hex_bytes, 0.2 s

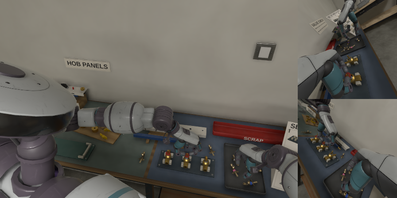R 371 857 655, -8 99 9, -19 -11 98, 28, tips 21 24 153, 22 91 155, 9 54 93. L 156 891 763, 0 100 1, -100 0 -9, 7, tips 24 -38 134, 27 -73 136, 8 -56 79. Base. Camera 954, -2 59 81, 100 3 0

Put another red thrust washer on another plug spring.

800800800800800800C4E8008008008008008008008008008027FF83E800800800FFF800800800800800800800800800800800800
